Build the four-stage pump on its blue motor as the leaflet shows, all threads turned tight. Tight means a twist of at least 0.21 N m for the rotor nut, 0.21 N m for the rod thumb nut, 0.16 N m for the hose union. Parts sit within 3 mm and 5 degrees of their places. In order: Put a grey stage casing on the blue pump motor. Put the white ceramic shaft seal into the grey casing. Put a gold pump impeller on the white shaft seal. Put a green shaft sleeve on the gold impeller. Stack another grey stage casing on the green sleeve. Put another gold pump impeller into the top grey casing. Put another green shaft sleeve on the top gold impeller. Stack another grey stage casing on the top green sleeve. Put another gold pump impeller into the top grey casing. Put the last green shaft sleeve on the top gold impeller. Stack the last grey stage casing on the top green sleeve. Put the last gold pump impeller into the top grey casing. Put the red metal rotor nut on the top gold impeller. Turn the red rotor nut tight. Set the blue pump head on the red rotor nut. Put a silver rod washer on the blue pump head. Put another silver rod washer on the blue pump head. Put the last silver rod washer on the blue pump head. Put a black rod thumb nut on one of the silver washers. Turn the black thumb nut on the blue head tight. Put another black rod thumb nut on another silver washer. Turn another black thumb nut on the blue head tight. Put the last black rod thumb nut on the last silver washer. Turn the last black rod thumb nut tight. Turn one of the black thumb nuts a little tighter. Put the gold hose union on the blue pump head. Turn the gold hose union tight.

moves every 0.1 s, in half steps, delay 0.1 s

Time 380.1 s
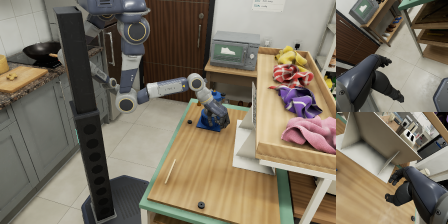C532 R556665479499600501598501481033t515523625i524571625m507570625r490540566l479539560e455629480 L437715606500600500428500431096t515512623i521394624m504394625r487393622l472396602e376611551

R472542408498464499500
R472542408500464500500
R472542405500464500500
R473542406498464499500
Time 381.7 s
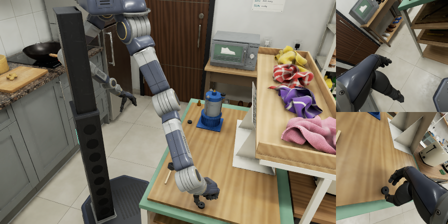C532 R536700409500600501574500568033t515523625i524571625m507570625r490540566l479539560e499617453 L437715606500600500428500431096t515512623i521394624m504394625r487393622l472396602e376611551

hold
hold
hold
R499500502
hold
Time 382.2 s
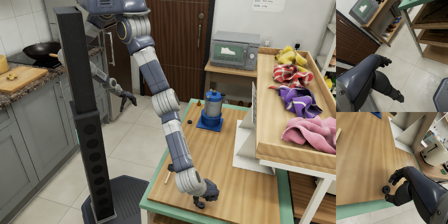C532 R536700409500600501574500568033t515523625i524571625m507570625r490540566l479539560e499617452 L437715606500600500428500431096t515512623i521394624m504394625r487393622l472396602e376611551

R499502502
R500508503498500499500
R500516503
R499522502
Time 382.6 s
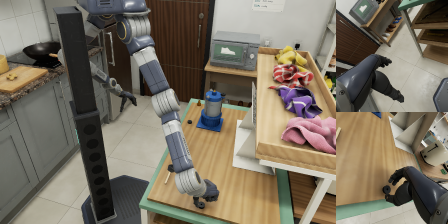C532 R536702409500600500574500568033t515523625i524571625m507570625r490540566l479539560e499617452 L437715606500600500428500431096t515512623i521394624m504394625r487393622l472396602e376611551

R500520500
R499516502
R499510502
R499504502
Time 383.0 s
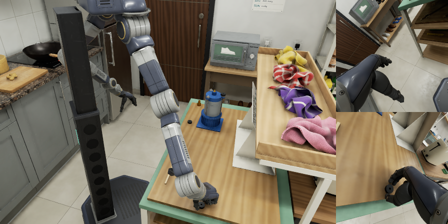C532 R536706409500600500574500568033t515523625i524571625m507570625r490540566l479539560e498616449 L437715606500600500428500431096t515512623i521394624m504394625r487393622l472396602e376611551

hold
hold
Rt500505500i500496501m500496501
hold
Rt500506500i500495500m500495500
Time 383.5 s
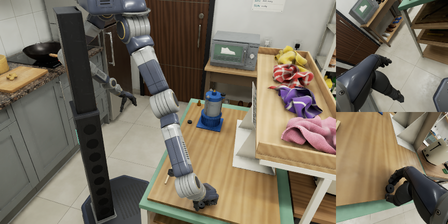C532 R536707409500600500574500568030t515524625i524570626m507569626r490540566l479539560e498615448 L437715606500600500428500431096t515512623i521394624m504394625r487393622l472396602e376611551

Rt500506500i500493500m500494500
Rt500505500i500493500m500494500
Rt500500499i500496500m500500499
Rt500506498i499498499m499498498
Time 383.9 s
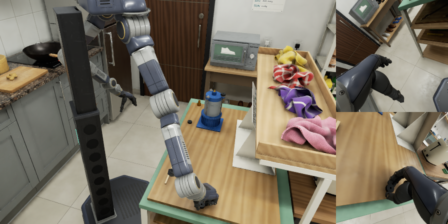C532 R536707409500600500574500568022t515528625i524564626m507564626r490540566l479539560e498615448 L437715606500600500428500431096t515512623i521394624m504394625r487393622l472396602e376611551

Rt501511497i499497498m499496498r500500497l500500497
hold
Ri499496499r500500497l501500497
Ri499495499m500495498r500500497l501501498
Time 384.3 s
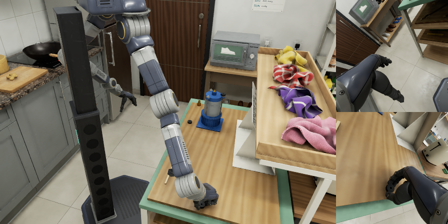C532 R536707409500600500574500568021t515529624i524565625m506565625r490540563l479539557e498615448 L437715606500600500428500431096t515512623i521394624m504394625r487393622l472396602e376611551

Rl501501498
Rr500500497l500500498
Rt500509498r500500497l500500498
hold
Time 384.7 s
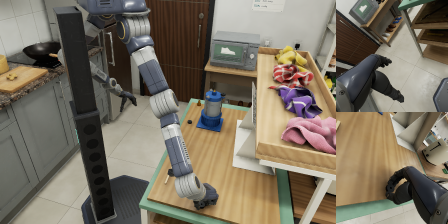C532 R536707409500600500574500568021t515529624i524564626m506565625r490540561l479540555e498615448 L437715606500600500428500431096t515512623i521394624m504394625r487393622l472396602e376611551

R499492502r500501498l500501498
R499478502
R501466511
R505458532r500501499l500501498
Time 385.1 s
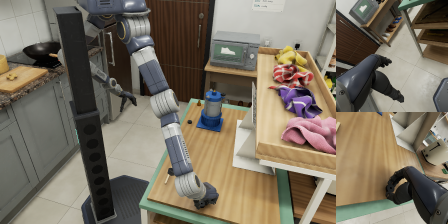C532 R536704409500600500574500567021t515529624i524564626m506565625r490541558l479541552e499617453 L437715606500600500428500431096t515512623i521394624m504394625r487393622l472396602e376611551

R507454558500498500500
R511452581500496500500
R514452594500494500500r499501499
R515454599
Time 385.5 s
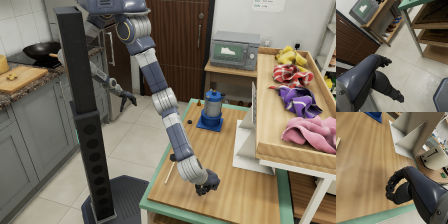C532 R539694423500600499572500569021t515529624i524564626m506565625r490541557l478542551e496625473 L437715606500600500428500430096t515512623i521394624m504394625r487393622l472396602e376611551

R515454599503496500500
R515452599503494500500
R515452599
R515454599501496498500
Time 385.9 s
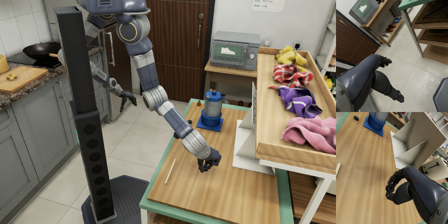C532 R542683444500600499570500572021t515529624i524564626m506565625r490542556l478542551e481630485 L437715606500600500428500431096t515512623i521394624m504394625r487393622l472396602e376611551

R516454598501494498500
R516454598502494501500
R516454598502496501500
R516454598501496498500
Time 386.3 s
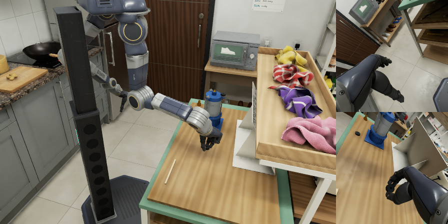C532 R546673466500600499567501574021t515529624i524564626m506565625r490542556l478542551e468631486 L437715606500600500428500431096t515512623i521394624m504394625r487393622l472396602e376611551

R516454598501496498500
R516454598502496501500
R516452598502494501500
R517452596501494498500
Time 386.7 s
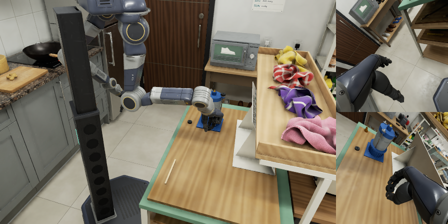C532 R550663488499600500564501577021t515529624i524564626m506565625r490542556l478542551e465631485 L437715606500600500428500431096t515512623i521394624m504394625r487393622l472396602e376611551

R516454595501496498500
R514454597500496500500
R516454598500496500500
R516458598503496500500
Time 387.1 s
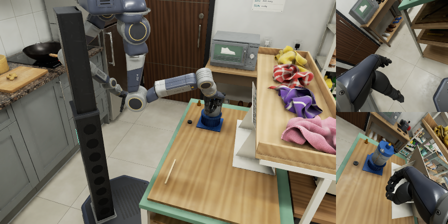C532 R554653510500600499561501579021t515529624i524564626m506564625r490542556l478542551e471631486 L437715606500600500428500431096t515512623i521394624m504394625r487393622l472396602e376611551

R516464601503494500500
R516470604500494500500
R516478604500496500500
R517486606501496498500
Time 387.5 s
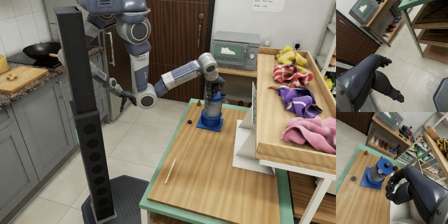C532 R558646532500600500558500581021t515529624i524564626m506565625r490542556l478542551e481629493 L437715606500600500428500431096t515512623i521394624m504394625r487393622l472396602e376611551

R517490606501494498500
R515494605e535480549
R516498598501496498500
R513500585501496498500
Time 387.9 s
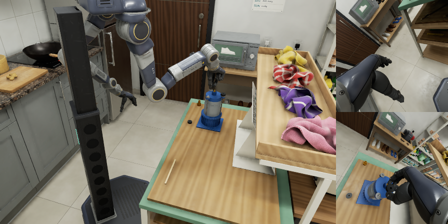C532 R562644556499600500555500583021t515529624i524564626m506565625r490542556l478542551e489625503 L437715607500600500428500431096t515512623i521394624m504394625r487393622l472396602e376610551

R509504559
R502512530
R499514507
R498506499m500496499r500501499
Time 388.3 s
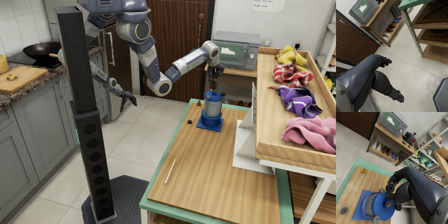C532 R564646567500600500554500584021t515529624i524564626m506564625r490542556l478542551e491623506 L437715607500600500428500431096t515512623i521394624m504394625r487393622l472396602e376610551

hold
hold
hold
R498510499
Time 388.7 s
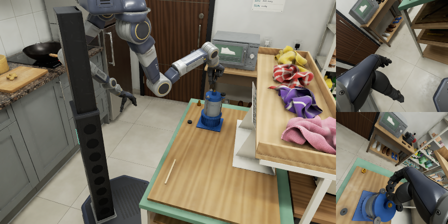C532 R564647567500600500554500584021t515529624i524564626m506565626r490543556l478542550e491623506 L437715606500600500428500431096t515512623i521394624m504394625r487393622l472396602e376610551

R498522499
R500528497500498500500
R500528497
R500524497
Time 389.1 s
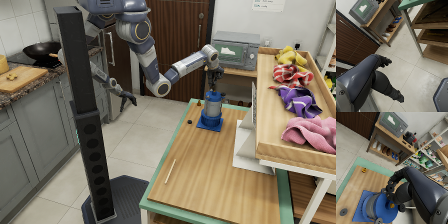C532 R564652567500600500554500584021t515529624i524564626m506565626r490543556l478542550e490624505 L437715607500600500428500431096t515512623i521394624m504394625r487393622l472396602e376610551

R497520497
R498516499
R498512499
R498506499
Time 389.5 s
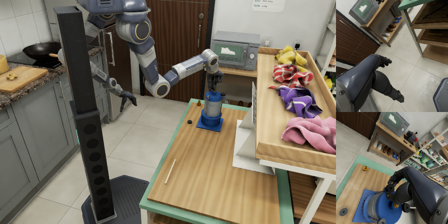C532 R564656567500600500554500584021t515529624i524564626m506565626r490543556l478542550e489624504 L437715607500600500428500431096t515512623i521394624m504394625r487393622l472396602e376610551

hold
hold
R498500499500524500500t501514496i499493498m500494498r500500501l500500501
R498500499500548500500t501517495i499491497m500492497
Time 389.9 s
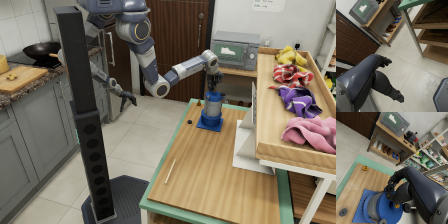C532 R564656567500600500559500580020t514529624i524564626m506564625r490543556l478542551e488625504 L437715606500600500428500431096t515512623i521394624m504394625r487393622l472396602e376610551

R498502499500572500500t502518494e467506512
R498502499500590500500m500491497r500501499
R498500499500598500500
R498500499500602500500
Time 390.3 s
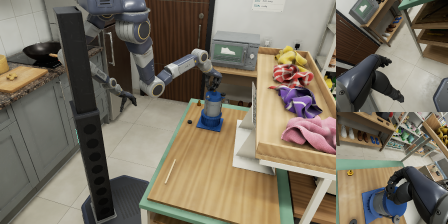C532 R564656567500600501595500531019t514530624i524563625m506564625r490543556l478542551e483625508 L437715607500600500428500431096t515512623i521394624m504394625r487393622l472396602e376611551

R498502499498604499500
R498500499498606499500
R500500497500592500500t504518495
R500500497499570502500t504516496m500492497
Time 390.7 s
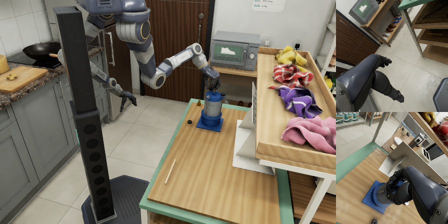C532 R564656567500600501591500458019t513529624i524563625m506564625r490543556l478542551e485618522 L437715607500600500428500431096t515512623i521394624m504394625r487393622l472396602e376611551

R500500497499524502500t502507498i499497499m500496499
R500500497500474500500t499500500i500501500m500501500
R498500496500434500500t500499500i500502500m500502500
R497500497500406500500t499498500i500503500m500504500
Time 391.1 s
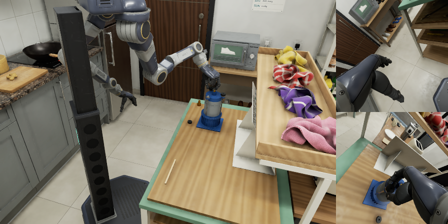C532 R564656567500600500592500460022t514528624i524564625m507565626r490543556l478542551e486617523 L437715607500600500428500431096t515512623i521394624m504394625r487393622l472396602e376611551

R498500496500396500500i500503500
R500498497500394500500
R501496498501394498500e517516441
R500496500501392498500r500499501l500500501e542508439
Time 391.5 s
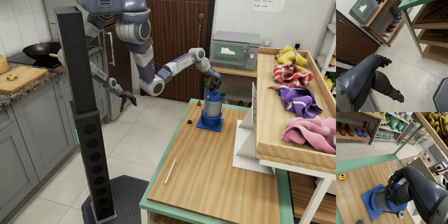C532 R564657567500600499590501544027t513526624i524567625m507568625r490543556l478542551e484625506 L437715607500600500428500431096t515512623i521394624m504394625r487393622l472396602e376610551

R498498499503392500500t501500500r500498503l501498502e556498450
R498500496502394501500t501500500
R498498496502394501500i500501500r500497503l500500503
R497496500503392500500r500498503l500500503
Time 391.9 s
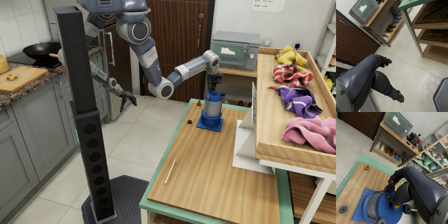C532 R564657567500600499531501595027t514526624i524567625m507568625r490541559l478540554e497623500 L437715606500600500428500431096t515512623i521394624m504394625r487393622l472396602e376610551

R500496500503392500500t501500500r500498503
R498496499500392500500r500501504l500500502
R498496499502402501500t501505500i500496500m500495500r500501505l501499504
R498496499502422501500
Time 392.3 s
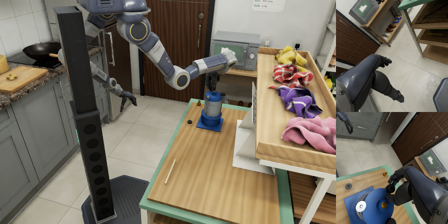C532 R564657567500600500454500589026t515526624i524568625m507567626r490540564l478540557e515610506 L437715607500600500428500431096t515512623i521394624m504394625r487393622l472396602e376610551

R498496496500464500500t500499500i500495500m500494500
R497498497500516500500t499499500i499495500m500499500
R497500497500560500500t500506499i499498500m500497499
R497500497501590498500t501514497i499497499m499495498r500500498l500500498
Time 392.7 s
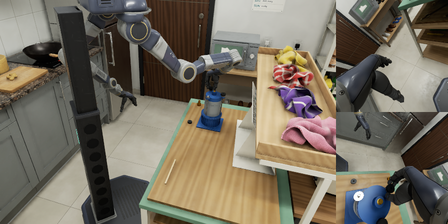C532 R564657567500600500458500591022t515526625i524563626m507564626r490540566l479539559e514611505 L437715607500600500428500431096t515512623i521394624m504394625r487393622l472396602e376610551

R500500497501604498500t502515496m499494497r500500497
R500500497500606500500t502514496i499496498m499493497l501500497
R500498500500606500500t502514496i499494498m500491496r500500497
R499498502500606500500t502515496i499493498m500490496r500500497l501501498
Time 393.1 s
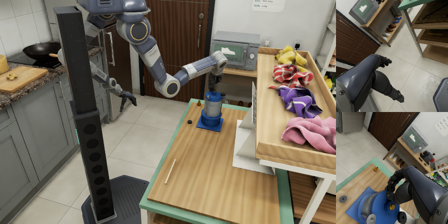C532 R564657567500600500535500594020t516530624i524564625m506565626r490540563l479539557e496623499 L437715606500600500428500430096t515512623i521394624m504394625r487393622l472396602e376610551

R500498500500604500500t501516495i499492498l500500498e437520514
R500498500501606498500i499493498r500500497l500500498e439508540
R498498499500608500500l500500498e452496553
R500498497500606500500
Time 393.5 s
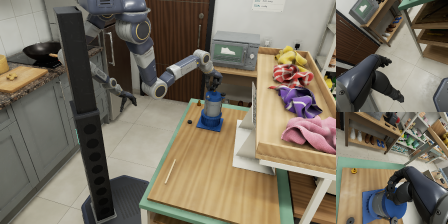C532 R564657567500600501592500540019t515530624i524563625m506564625r490540560l479540554e484625506 L437715607500600500428500430096t515512623i521394624m504394625r487393622l472396602e376610551

R500498497498604499500r500501497l500501498
R500498497498606499500
R500498497500602500500t501514496i499495499l500501498
R500498497500582500500t501513496m499492497r499501499
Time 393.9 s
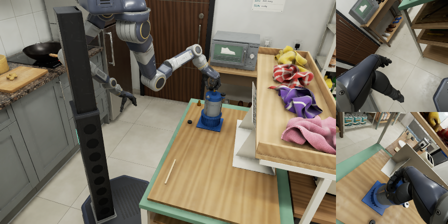C532 R564657568500600501593500464019t515529624i524563625m506564625r490541557l478541552e486619519 L437715607500600500428500431096t515512623i521394624m504394625r487393622l472396602e376610551

R498496496498546499500t501507498i499498499m500496498r500501500
R498496496500496500500t500501500i500499500m500499500r500500501l500500501
R498498496500450500500t500499500i500501500m500501500
R498498496500416500500t500498500i500502500m500503500r500499500
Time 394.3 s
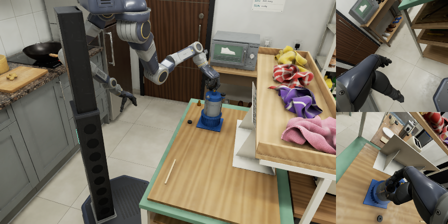C532 R564657568500600500589500455022t516528624i524564625m506565626r490541557l478541552e487616523 L437715607500600500428500431096t515512623i521394624m504394625r487393622l472396602e376610551

R498500496500398500500t499498500i500503500m500503500
R500500497500394500500
R501498498502396501500
R500498500502394501500e526512449
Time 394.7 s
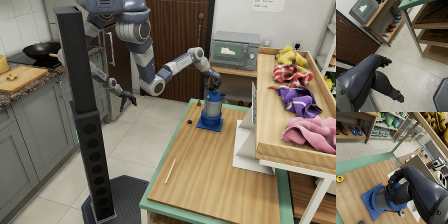C532 R564657567499600499593501537027t515526625i524567625m506568626r490541557l478541552e484625507 L437715606500600500428500431096t515512623i521394624m504394625r487393622l472396602e376610551

R500498500503392500500m500501500r500500503l501499502e551502446
R498500496503394500500r500500504l501499504
R498500496502396501500i500501500r500499503l500500503
R498498499502394501500r500498503l500500503
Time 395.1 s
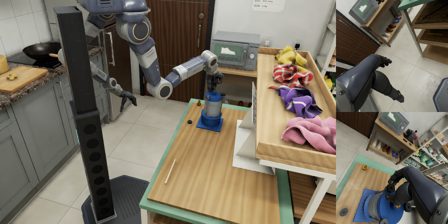C532 R564657567500600499538501592027t515526625i524568625m506569626r490540561l479540555e495624500 L437715606500600500428500431096t515512623i521394624m504394625r487393622l472396602e376610551

R500496500502392501500r500499503
R500498500502392501500
R500498497502396501500t500506500i500495500m500494500r500501504l500499503
R498496496502416501500
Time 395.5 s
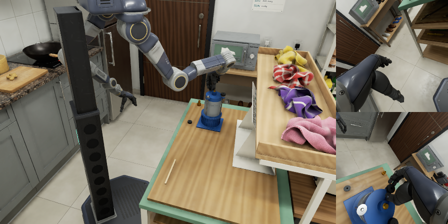C532 R564657567500600499459500591026t515526625i524567626m506568626r491539564l478540558e514611505 L437715607500600500428500430096t515512623i521394624m504394625r487393622l472396602e376610551

R497496497501446498500t500501500i500494500m500494500
R496496499501494498500t500502499i500498499m500498499
R497498497500542500500t500510498i499496499m500496498r500501499l501500499
R498500496500578500500t501518495i499494498m500494497r500500497l501500497
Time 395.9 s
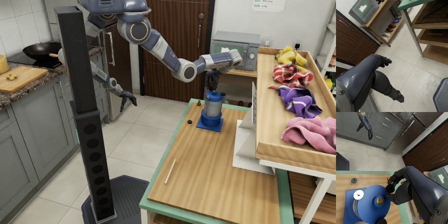C532 R564657567500600500452500588022t515527625i524564625m506564626r491540566l479539559e515609506 L437715607500600500428500431096t515512623i521394624m504394625r487393622l472396602e376610551

R498498499500600500500t502520494i498492498m500492497
R498498499500608500500m499491496r500500497l501500497
R497498500500608500500t503518494i498491497m499490496r500500497l501500498
R499498502501606498500l500500498
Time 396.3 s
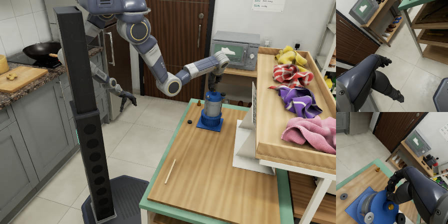C532 R564657567500600499528501596020t514530624i524564626m506565626r491540562l479539556e497623500 L437715606500600500428500431096t515512623i521394624m504394625r487393622l472396602e376610551

R500498500501604498500r499500497l500500498
R500496500500604500500e442512527
R501496498500606500500i499492498r500500497l500501498e444500553
R498498499500606500500
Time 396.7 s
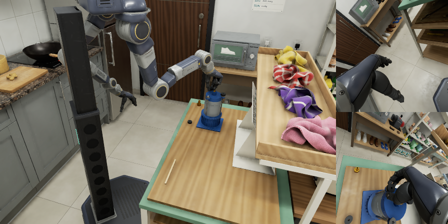C532 R564657567499600500588500548020t515529624i523563625m506564625r490540559l479540554e484626504 L437715606500600500428500430096t515512623i521394624m504394625r487393622l472396602e376610551

R498498499498606499500
R500498497498608499500r500501498l500501498
R500498497500606500500
R500498497500590500500
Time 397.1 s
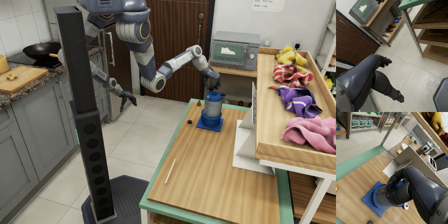C532 R564657567500600501595500470020t515529624i524563625m506564625r491540557l478541551e485620517 L437715607500600500428500431096t515512623i521394624m504394625r487393622l472396602e376610551

R500496497499568502500t502516496i499493498m500492497r499502499l500501499
R500496497499538502500t502514496i499494498m500493497
hold
R498496496500502500500r500501500
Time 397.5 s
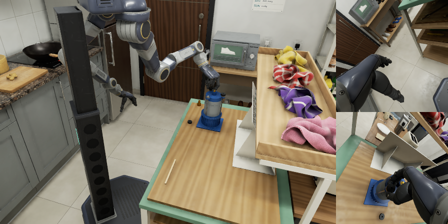C532 R564657568500600500581500441020t515529624i524563625m506564625r490542556l478542551e489614525 L437715607500600500428500431096t515512623i521394624m504394625r487393622l472396602e376610551

Ri499495499
R498496496500498500500t502511497i499496499m500495498
R500496497500478500500t500504499i500498499m500498499
R500496497500452500500t500499500i500500499m500501500
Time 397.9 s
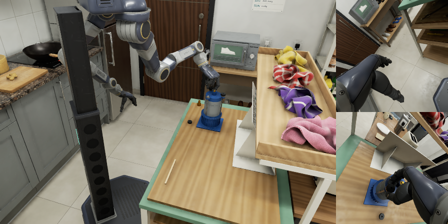C532 R564657567500600500585500447021t515528624i524564625m506564625r490543556l478542551e488616523 L437715607500600500428500431096t515512623i521394624m504394625r487393622l472396602e376610551

R500496497501424498500t499498500i500502500m500502500e472540446
R500496497501404498500t499497500i500503500m500503500
R498496496500396500500i500503500m500503500
R498498496500396500500
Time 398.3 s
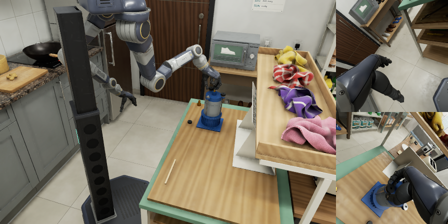C532 R564656567500600500599500511027t515525625i524567625m506567626r490543556l478542551e483624510 L437715606500600500428500431096t515512623i521394624m504394625r487393622l472396602e376610551

R498498499500396500500r500498503l500498504e517516447
R500500500500394500500r500498507l500499503e544506446
R500500497502394501500t500501500r500500505l501498506e558496457
R498502496502396501500r500500503l501499502
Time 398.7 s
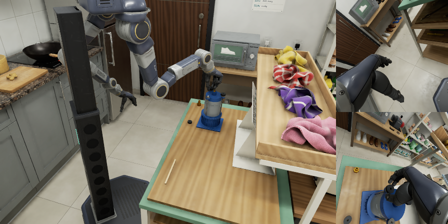C532 R564656567500600500562500578029t515525625i524568625m506568626r490541561l478540554e491625500 L437715607500600500428500431096t515512623i521394624m504394625r487393622l472396602e376610551

R497502497500394500500r500500502l500500502
R497500497499392502500l500500502
R498498496500392503500r500500502
R498498499500392503500t500503500i500499501m500498500r500499503l501499503
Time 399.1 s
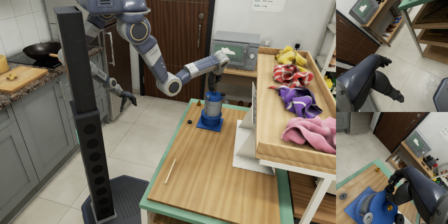C532 R564656567500600500486500599028t515525625i524568625m506568626r490541564l478540557e507617502 L437715607500600500428500431096t515512623i521394624m504394625r487393622l472396602e376610551

R500498497500406500500t500506500i500496501m500494500
R498498496500428500500t500501500i500495500
R497498497502474501500i500493500m500494500
R497498497500524500500t500505499i499495499m500498499
